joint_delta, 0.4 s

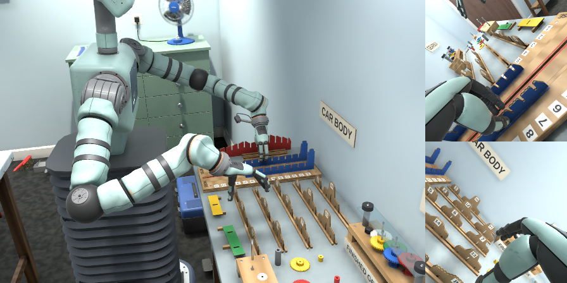R joints -10 56 15 128 67 -72 39, 404 -392 147, 21 2 -98, 98 8 21, 81, tips 13 -10 103, 18 89 104, 3 90 105. L joints 61 29 -61 70 107 -60 -31, 517 6 36, 2 -5 -100, -9 99 -5, 11, tips 12 -28 105, 18 -52 106, 4 -52 105. Torso joints 286. Base. Camera 265 -1309 751, 5 90 -43, 100 -8 -5

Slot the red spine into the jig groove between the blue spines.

R500500501501500499501500t500500500i500500500m500500500 L496607505584556462503501t501501500i500500500m500500500 B500500500
